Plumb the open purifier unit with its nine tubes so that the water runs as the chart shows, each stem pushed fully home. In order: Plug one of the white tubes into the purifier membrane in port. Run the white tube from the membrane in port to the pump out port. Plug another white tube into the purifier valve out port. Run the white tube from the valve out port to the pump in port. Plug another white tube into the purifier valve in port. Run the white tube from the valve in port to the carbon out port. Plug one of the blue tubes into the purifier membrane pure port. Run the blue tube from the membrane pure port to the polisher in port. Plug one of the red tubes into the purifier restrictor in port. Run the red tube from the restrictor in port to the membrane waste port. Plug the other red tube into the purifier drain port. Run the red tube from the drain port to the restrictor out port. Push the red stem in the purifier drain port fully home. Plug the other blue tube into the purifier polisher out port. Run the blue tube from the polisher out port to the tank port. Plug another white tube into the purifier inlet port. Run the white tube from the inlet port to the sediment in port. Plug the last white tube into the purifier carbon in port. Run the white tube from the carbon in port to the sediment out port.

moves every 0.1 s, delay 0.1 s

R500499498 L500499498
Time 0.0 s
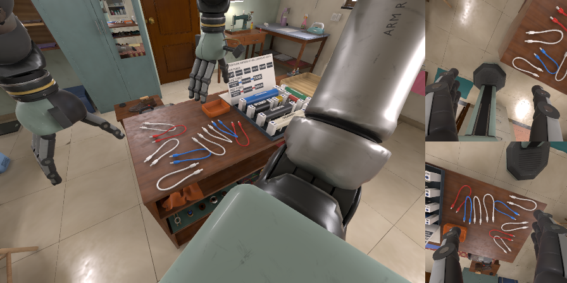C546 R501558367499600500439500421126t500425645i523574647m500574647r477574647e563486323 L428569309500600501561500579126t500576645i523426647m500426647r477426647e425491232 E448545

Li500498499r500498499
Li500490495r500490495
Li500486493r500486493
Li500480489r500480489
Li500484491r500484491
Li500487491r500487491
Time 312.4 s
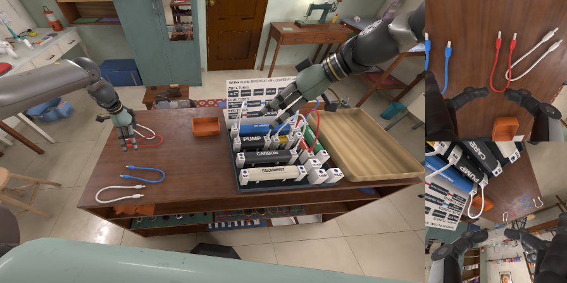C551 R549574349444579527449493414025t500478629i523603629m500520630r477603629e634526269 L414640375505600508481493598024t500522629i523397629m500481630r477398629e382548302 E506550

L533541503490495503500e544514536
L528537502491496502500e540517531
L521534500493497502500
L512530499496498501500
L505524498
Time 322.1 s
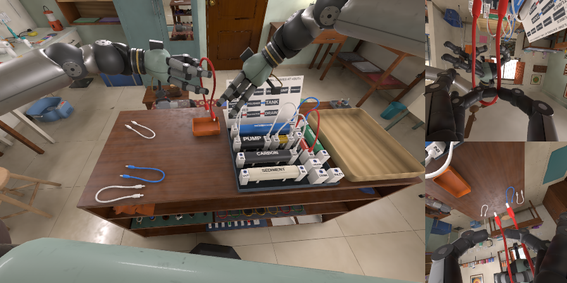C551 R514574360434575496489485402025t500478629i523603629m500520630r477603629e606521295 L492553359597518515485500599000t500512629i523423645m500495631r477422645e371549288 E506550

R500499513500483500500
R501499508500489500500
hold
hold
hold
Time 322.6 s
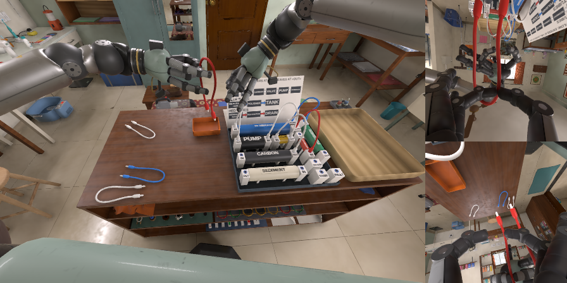C551 R514574363435575488502485401025t500478629i523603629m500520630r477603629e597518299 L492553359597517515485500599000t500512629i523423645m500495631r477422645e371549288 E506550

hold
hold
R500499498
hold
hold
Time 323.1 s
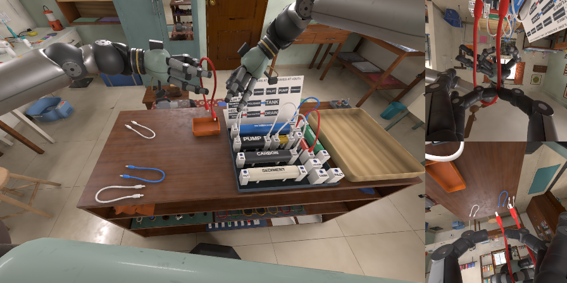C551 R514573363435575488502485401025t500478629i523603629m500520630r477603629e597518299 L492553359597517515485500599000t500512629i523423645m500495631r477422645e371549288 E506550

R500499498
R500499498
hold
R498502492503499497500
R492506480507497492500
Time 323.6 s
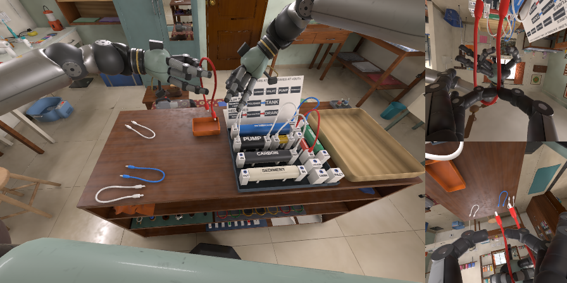C551 R513574361438578489502488401025t500478629i523603629m500520630r477603629e597517298 L492553359597518515485500599000t500512629i523423645m500495631r477422645e371549288 E506550

R487509471510496488500
R485509470511496487500
R484509475509496489500e489485496
R484509481506497492500
R485509488503499495500
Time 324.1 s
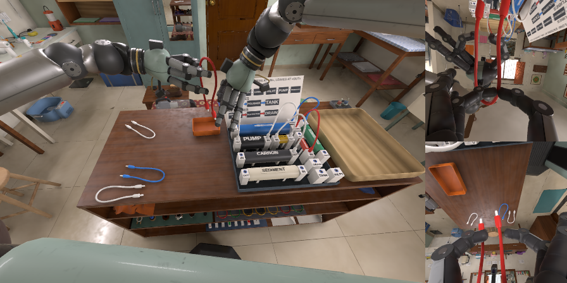C551 R505579350454589499508503400025t500478629i523603629m500520630r477603629e594510296 L492553359597517515485500599000t500512629i523423645m500495631r477422645e372549288 E506550

R484508494502499498500
R488505497
hold
R500499498
hold
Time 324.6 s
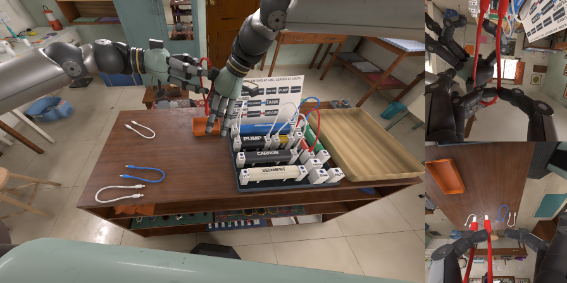C551 R500582348456590500509504400025t500478629i523603629m500520630r477603629e591510298 L493553359597518515485500599000t500512629i523423645m500495631r477422645e372548288 E506550

hold
hold
hold
R498499501501500502500
R495499502502500503500
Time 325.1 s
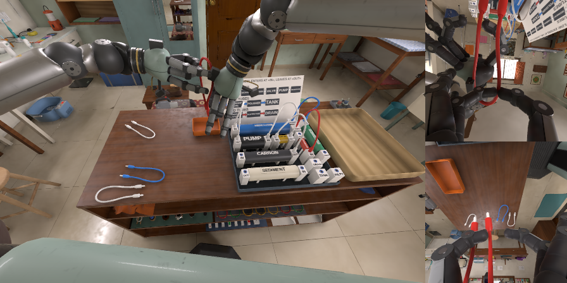C551 R499582349454589501509505400025t500478629i523603629m500520630r477603629e591510298 L492553359597517515485500599000t500512629i523423645m500495631r477422645e372548288 E506550

R494500503503500503500
R494500503503500503500
R497499502
R500499500500500501500
hold
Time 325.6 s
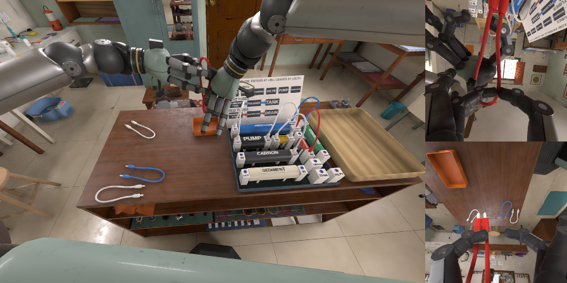C551 R497582350451587503508508401025t500478629i523603629m500520630r477603629e592512299 L492553359597517515485500599000t500512629i523423645m500495631r477422645e372548288 E506550

hold
hold
hold
R509496499
R517493500
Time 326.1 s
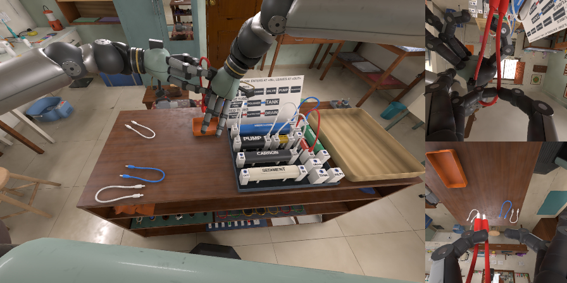C551 R499581350451587503508508401025t500478629i523603629m500520630r477603629e593512298 L492553359597517515485500599000t500512629i523423645m500495631r477422645e372548288 E506550

R520491500499502501500
R519492499498504502500
R516493500497507504500
R513493501496511505500
R512493501495514507500
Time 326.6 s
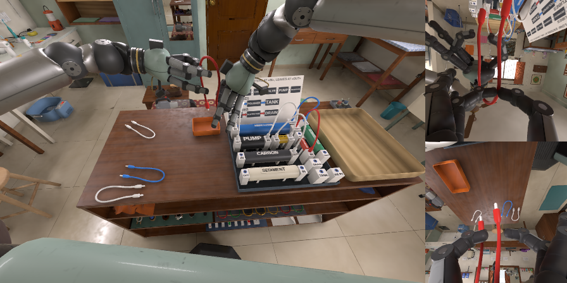C551 R507577351446584506494503400025t500478629i523603629m500520630r477603629e602514294 L492553359597518515485500599000t500512629i523423645m500495631r477422645e371548288 E506550

R511493501494515507500
R511493501494515508500e518510493
R511494501494516508500
R511494501494516508500
R510493501494514507500
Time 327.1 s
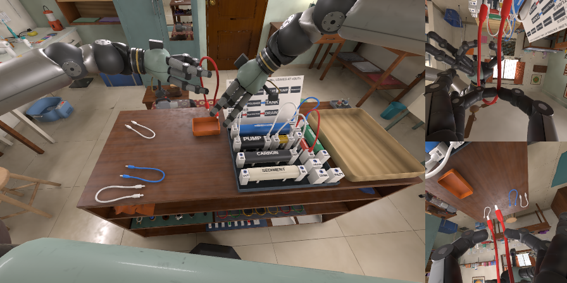C551 R512574353437577513468490406025t500478629i523603629m500520630r477603629e613520290 L492553359597518515485500599000t500512629i523423645m500495631r477422645e371549288 E506550

R506496500496509504500
R502498499
hold
hold
hold
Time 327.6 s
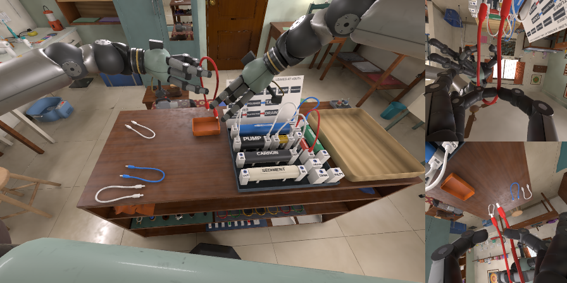C551 R514573353436575515461485409025t500478629i523603629m500520630r477603629e615522289 L492553359597518515485500599000t500512629i523423645m500495631r477422645e371549288 E506550

hold
hold
hold
hold
hold
R498502498501493499500
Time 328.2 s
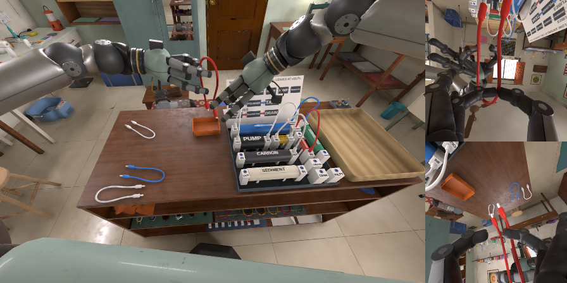C551 R514573353436575515461485409025t500478629i523603629m500520630r477603629e615522289 L492553359597518515485500599000t500512629i523423645m500495631r477422645e371549288 E506550

R495505497502486498500
R493507497503484497500
R493507497503484496500
R493507496503484496500
R493506496503484497500
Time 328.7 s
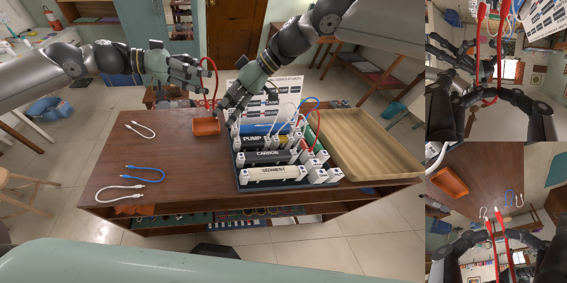C551 R511577352438578502485491402025t500478629i523603629m500520630r477603629e608519293 L492553359597518515485500599000t500512629i523423645m500495631r477422645e371549288 E506550

R493506496503485497500
R493506497502486497500
R490506497502489498500
R488505496501493499500
R486505496
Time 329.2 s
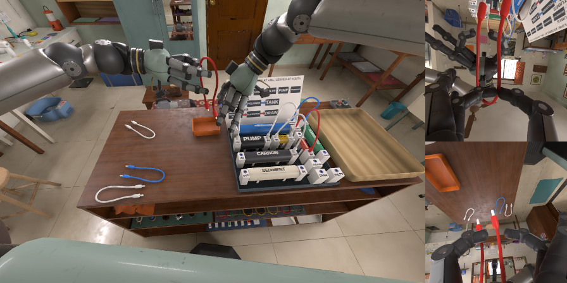C551 R505581350443581490511495401025t500478629i523603629m500520630r477603629e599517298 L492553359597518515485500599000t500512629i523423645m500495631r477422645e371548288 E506550

R486504497500499500500
R491502497e492498503
Re497497500
hold
hold
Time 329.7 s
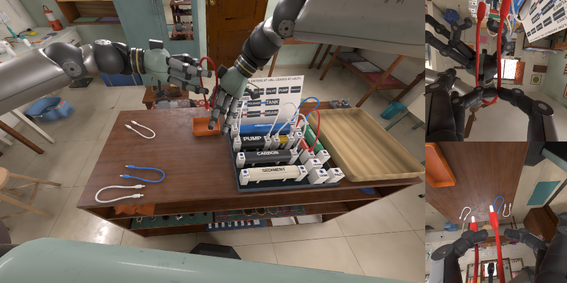C551 R501582350443581489512495401025t500478629i523603629m500520630r477603629e596516299 L492553359597517515485500599000t500512629i523423645m500495631r477422645e372548288 E506550

hold
hold
R501499497t500503500m500497500
R501499496t500505500m500495500
hold
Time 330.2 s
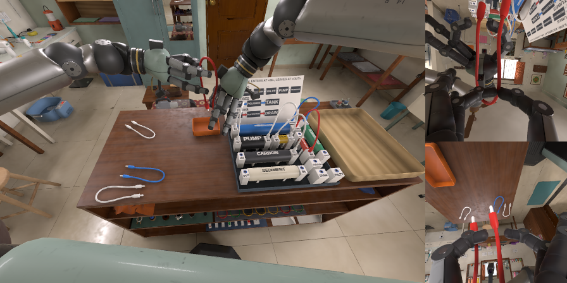C551 R501582349443581489512495401023t500479629i523603629m500519630r477603629e596517299 L492553359597517515485500599000t500512629i523423645m500495631r477422645e371548288 E506550

R501499498t500504500m500495500
Rt500503500m500495500
Rt500503500m500495500
Rt500503500m500495500
Rt500504499m500495500
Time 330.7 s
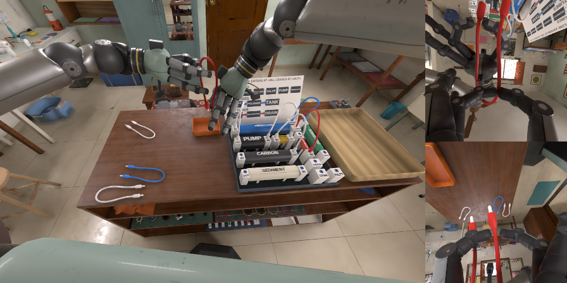C551 R501582349443581489512495401009t500484629i523603629m500511630r477603629e596517299 L492553359597517515485500599000t500512629i523423645m500495631r477422645e371549288 E506550

Rt500504499m500495500
Rt500504500m500495500
Rt500504500m500495500
Rt500505500m500494500
Rt500503498m500496498r500499501
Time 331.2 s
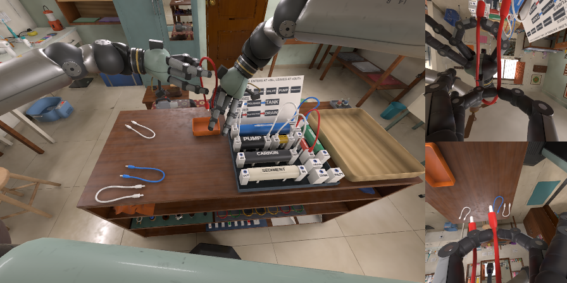C551 R501582349443581489512495401004t500487630i523603629m500508632r477603629e596517299 L492553359597518515485500599000t500512629i523423645m500495631r477422645e371549288 E506550

Rt500507495i500495504m500489493r500496503
Rt500511493i500494505m500484489r500494505
Rt500512492i500494505m500483488r500494505
Rt500510494i500494505m500485491r500494505
Rt500507496i500494505m500489494r500494505
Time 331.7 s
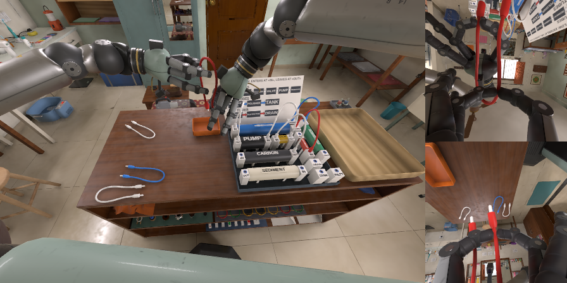C551 R501582349443581489512495401002t500488630i523597634m500508631r477597634e596517299 L492553359597517515485500599000t500512629i523423645m500495631r477422645e371548288 E506550

Rt500506496i500493505m500491495r500493505
Ri500493504r500493505
Ri500493504
Ri500493504r500495503
Ri500493504
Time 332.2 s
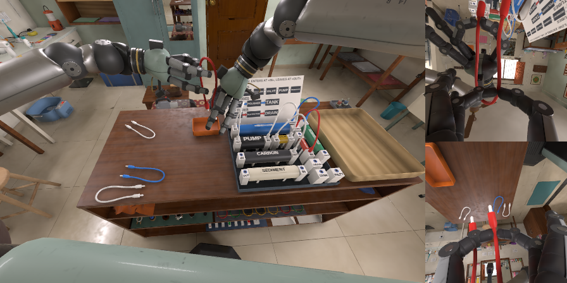C551 R501582349443581489512495401003t500487630i523587641m500508631r477588640e596517299 L492553359597517515485500599000t500512629i523423645m500495631r477422645e371548288 E506550

R498500495496500504500i500493504 L496498497t500496497i500495498m500508494r500495497
R494501491491501508500i500494503r500497501 L489497497t500507499i500487493m500492498r500487493
R492501489489501511500r500497501 L483496496t500517501i500479487m500479499r500483490
R491501488489501512500i500497501r500497502 L479495496t500519500m500477499
R495500491492500508500r500495502 L475494495i500488491m500481500r500487491
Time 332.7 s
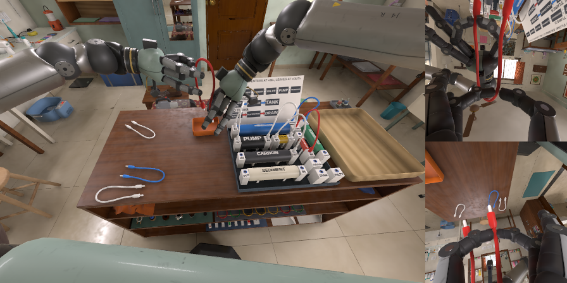C551 R497583345432570479512482402003t500487630i523579645m500508631r477583643e600526301 L485552358597517515485500599026t500523630i523405635m500479630r477407637e368549283 E506550

R499499496m500490494r500496502 L471493495i500493495m500491500r500490492
Rm500490495r500498501 L469492495t500503500i500495496
Rr500498501 L468490495
L467488496
Rr500499500 L466486497i500497498
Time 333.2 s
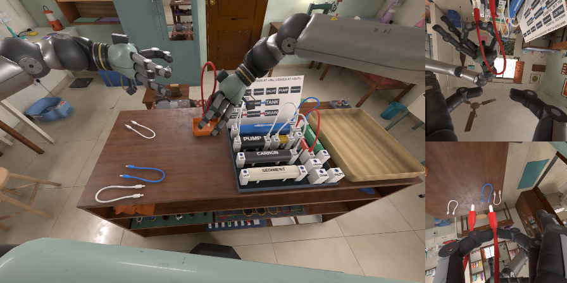C551 R496582344430567477513480403003t500487630i523578645m500508631r477579645e601528302 L470548356597517515485500599042t500531629i523400631m500471630r477398630e363549272 E506550

Rr500499500 L465485498
Rt500507496 L465484499i500497497
Rm500489494 L477488499i500499499
L492495499
hold
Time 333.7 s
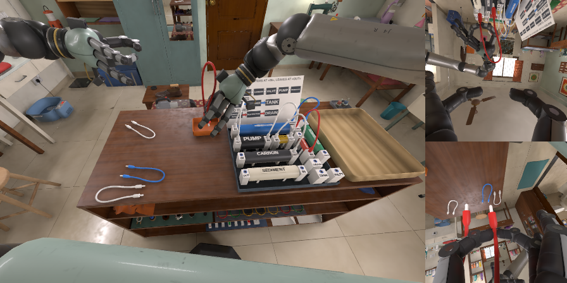C551 R496582344430567477513480403003t500487630i523578645m500508631r477578645e601528302 L453541356597517515485500599042t500531629i523397629m500471630r477398629e361548267 E506550

Rt500508496 L502499499
Rm500488494
Rm500488493
L501499497
R501499498t500508495 L501498496
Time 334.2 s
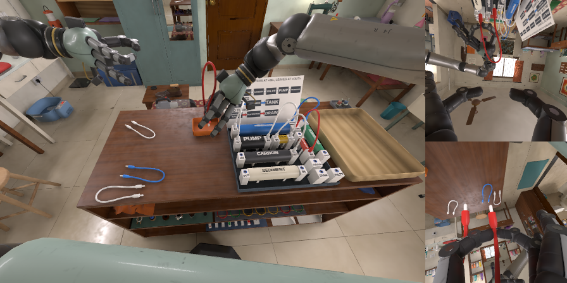C551 R496583344430567477513480403003t500487630i523578645m500508631r477578645e601528301 L453541355597517515485500599042t500531629i523397629m500471630r477398629e361548267 E506550

hold
hold
hold
R501499498 B501497497
B505488488
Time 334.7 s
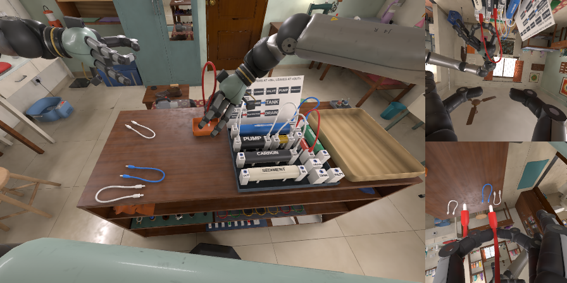C551 R497582344430568476513480403003t500488630i523578645m500508631r477578645e601528302 L453541355597517515485500599042t500531629i523397629m500471630r477398629e361548266 E506550

Rt500506497m500490495 B510476475
B514464464
B517454454
R506499500t500506496 B520447447
B521443443
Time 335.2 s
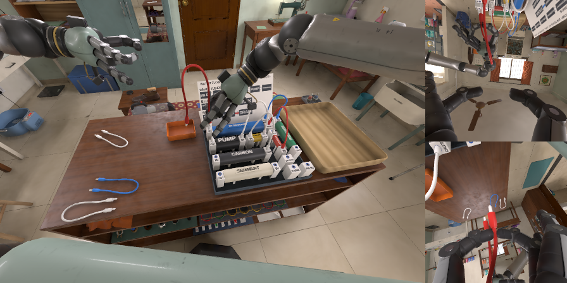C551 R498583344430567476513479403003t500487630i523578645m500508632r477578645e602528301 L454541355597518515485500599042t500531629i523397629m500471630r477398629e362548267 E506550

B521441441
B521442441
B520446444
B518452450
Rt500507496 B515460458
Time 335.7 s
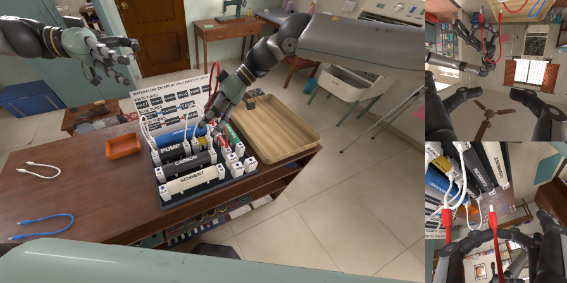C551 R496582344430567476513480403003t500487630i523578645m500508632r477578645e600527301 L453541355597518515485500599042t500531629i523397629m500471630r477398629e360548266 E506550

Rm500490494 B511471470
Rm500489494 B507483482
L494499497
hold
Rt500508495m500488493 L496500499500500500500
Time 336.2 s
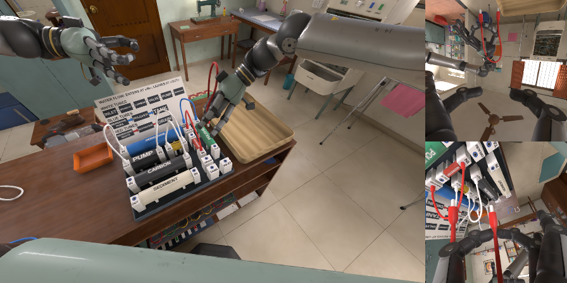C551 R496582344430567477513480403003t500487630i523578645m500508632r477578645e600528301 L453541355597517515485500599042t500531629i523397629m500471630r477398629e360548266 E506550

hold
L505499500
hold
Rm500487493
hold
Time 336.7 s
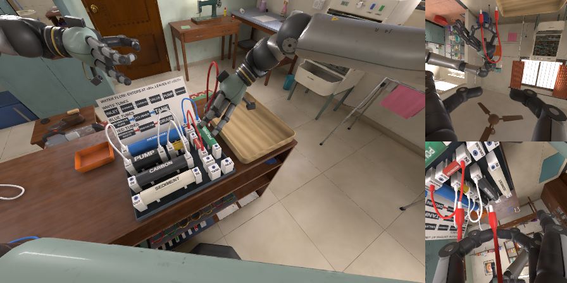C551 R496582344430567477513480403003t500487630i523578645m500508631r477578645e600528301 L453541355597518515485500599042t500531629i523397629m500471630r477398629e361548267 E506550

hold
Rm500488493
Rt500506496m500491495
hold
R502499498500503500500
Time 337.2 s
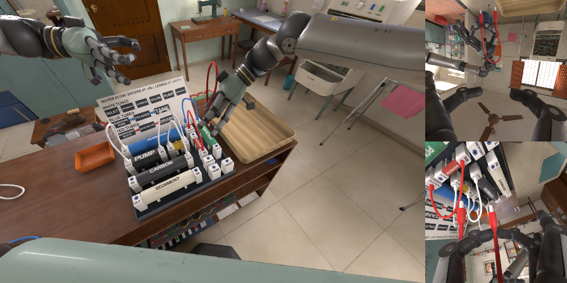C551 R497582344430567476513480403003t500487630i523578645m500508631r477578645e601528301 L453541355597518515485500599042t500531629i523397629m500471630r477398629e361548267 E506550

R503497494500510500500t500507496
R504496491500516500500m500490494
R505495490500518500500
R505495490500518500500m500489494
R504495491500518500500
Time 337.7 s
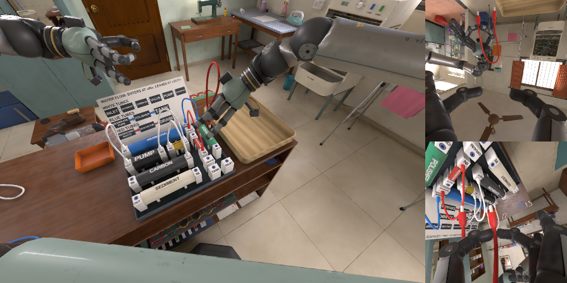C551 R498581341426568499483479404003t500487630i523578645m500508631r477578645e612531296 L453541355597518515485500599042t500531629i523397629m500471630r477398629e361548267 E506550

R504495491500518500500t500508495m500488493
R504495491500518500500t500509495m500486492
R504496491500518500500t500510494m500485491
R504495491500518500500t500511493m500484489
R504495491500518500500t500512493m500483489e502491494
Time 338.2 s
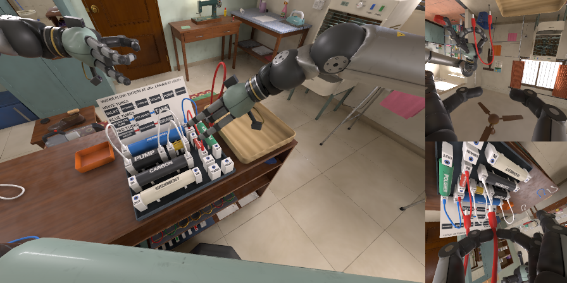C551 R500578337430568523451478416002t500487630i523578645m500507631r477578645e618532290 L453541355597518515485500599042t500531629i523397629m500471630r477398629e361548267 E506550

R503495491500518499500
R503496491499518499500
R503496491499518500500
R503496491500518500500
R503495491500519499500
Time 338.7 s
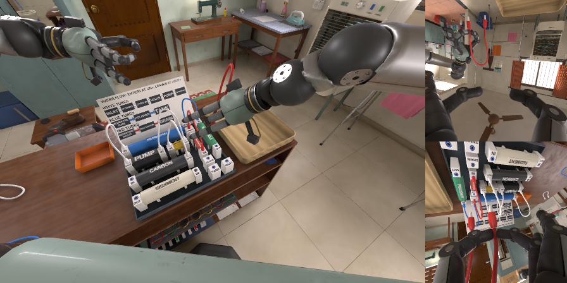C551 R501577334441569542427478435002t500488630i523578645m500507631r477578645e616525289 L453541355597518515485500599042t500531629i523397629m500471630r477398629e361548267 E506550

R503496492500518499500
R503499493500516500500
R502504495500514500500e478482506
R501512499500511499500
R499520503500507499500
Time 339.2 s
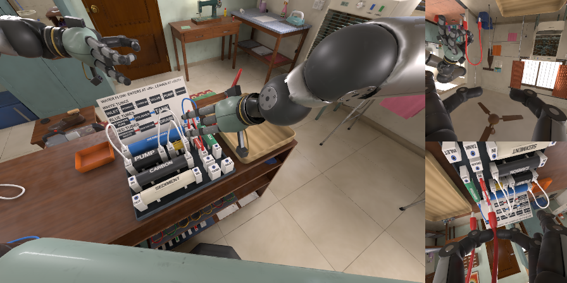C551 R502580332457569557411478459002t500488630i523578645m500507631r477578645e606515293 L453541355597518515485500599042t500531629i523397629m500471630r477398629e361548267 E506550

R497528506500503500500t500509494i500499500m500486492
R497534508t500506496m500491495r500499500
R497535508
R496534508501500500500e495524513
R496534508i500501500r500501500
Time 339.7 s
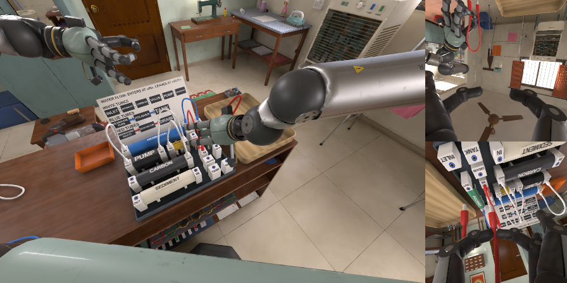C551 R499597337458569558411478461002t500487630i523577645m500507631r477576645e601526301 L453541355597518515485500599042t500531629i523397629m500471630r477398629e361548267 E506550

R496534508t500507496m500490495
R496535508t500508495m500488493
R497535508t500509495m500487493
R497534509501500500500t500510494m500486491e497526506
R497528507t500511493m500484490
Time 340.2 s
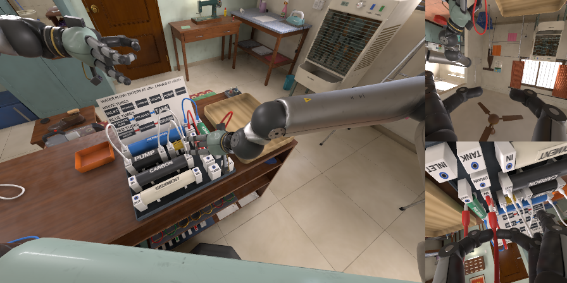C551 R497618343459569559410480461002t500487630i523578645m500507631r477578645e599542306 L453541355597518515485500599042t500531629i523397629m500471630r477398629e361548267 E506550

R498515502m500483490
Rm500484490
Rt500508496i500499500m500489494r500499500
Rt500506497m500491496
hold
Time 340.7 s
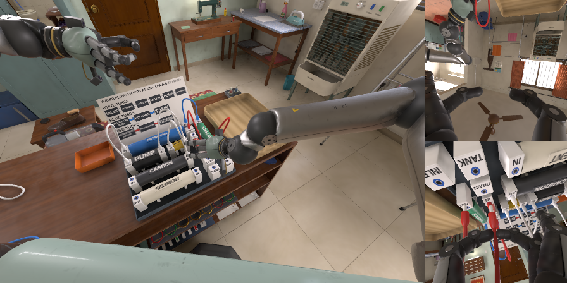C551 R497621343458569559410479461002t500487630i523577645m500507631r477577645e598545307 L453541355597518515485500599042t500531629i523397629m500471630r477398629e361548267 E506550

Ri500501500m500491495
R501499500t500507496r500501500
hold
Rm500490495
Rm500490494
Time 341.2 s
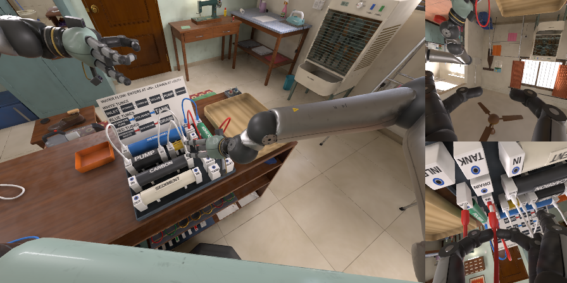C551 R497621344458569559410479461002t500487630i523578645m500507631r477578645e599545306 L453541355597518515485500599042t500531629i523397629m500471630r477398629e361548267 E506550

R501499499
R501499499500499500500t500508495m500489494
R502504500500494499500
R502511501500488498500m500489493
R502513503500486498500m500488493
R502513503500486498500t500509495
